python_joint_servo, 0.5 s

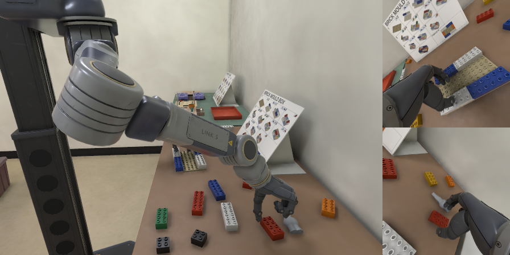R joints 85 74 -120 86 52 -26 33, 458 -442 53, 0 0 -100, 99 -11 0, 58, tips 15 11 125, 23 83 125, 7 83 126, -10 41 66, -22 39 60. L joints 77 27 -123 109 -2 -64 43, 389 82 43, 0 0 -100, -98 22 0, 39, tips 15 -20 124, 24 -73 125, 6 -74 125, -10 -40 65, -22 -39 59. Torso joints 638. Base. Camera 97 -820 465, 33 89 -32, 93 -36 -3
right.servo_j([1.490, 1.296, -2.097, 1.498, 0.900, -0.446, 0.575])
right.gripper.move(0.058)
right.move_thumb(0.015, 0.011, 0.125)
right.move_index(0.023, 0.083, 0.125)
right.move_middle(0.007, 0.083, 0.126)
right.move_ring(-0.010, 0.041, 0.066)
right.move_little(-0.022, 0.039, 0.060)
left.servo_j([1.343, 0.476, -2.148, 1.899, -0.026, -1.120, 0.748])
left.gripper.move(0.039)
left.move_thumb(0.015, -0.020, 0.124)
left.move_index(0.024, -0.073, 0.125)
left.move_middle(0.006, -0.074, 0.125)
left.move_ring(-0.010, -0.040, 0.065)
left.move_little(-0.022, -0.039, 0.059)
torso.move(0.638)
base.move(0.000, 0.000, 0.000)

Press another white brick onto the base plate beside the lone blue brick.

right.servo_j([1.482, 1.297, -2.096, 1.493, 0.906, -0.448, 0.575])
right.gripper.move(0.057)
right.move_little(-0.021, 0.039, 0.060)
left.servo_j([1.350, 0.477, -2.182, 1.833, -0.052, -1.056, 0.777])
left.move_ring(-0.010, -0.040, 0.066)
left.move_little(-0.022, -0.040, 0.059)
torso.move(0.637)
